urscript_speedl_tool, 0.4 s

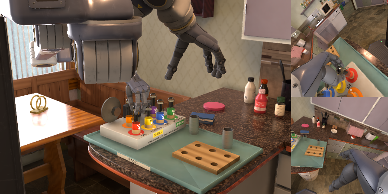R 108 190 808, -10 96 25, 91 -1 42, 96, tips 15 -12 123, 21 106 124, 4 106 125, -13 107 122, -28 104 102. L -38 450 1286, 1 100 -1, -62 1 78, 21, tips 16 -28 124, 26 -63 125, 5 -65 125, -10 -43 56, -22 -41 51. Base. Camera 603, 0 30 95, 100 0 0

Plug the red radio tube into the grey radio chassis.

speedl(in_tool([0.000, -0.001, 0.000, 0.00, 0.00, 0.00]), a=5) # right
rq_move(0) # right
set_thumb([0.000, 0.000, 0.000]) # right
set_index([0.000, 0.000, 0.000]) # right
set_middle([0.000, 0.000, 0.000]) # right
set_ring([0.000, 0.000, 0.000]) # right
set_little([0.000, 0.000, 0.000]) # right
speedl(in_tool([0.002, -0.002, 0.006, 0.00, 0.00, 0.00]), a=5) # left
rq_move(198) # left
set_thumb([-0.014, 0.101, 0.044]) # left
set_index([0.013, -0.056, 0.022]) # left
set_middle([0.001, -0.049, 0.021]) # left
set_ring([0.000, 0.000, 0.000]) # left
set_little([0.000, 0.000, 0.000]) # left
set_base([0.000, 0.000, 0.000])
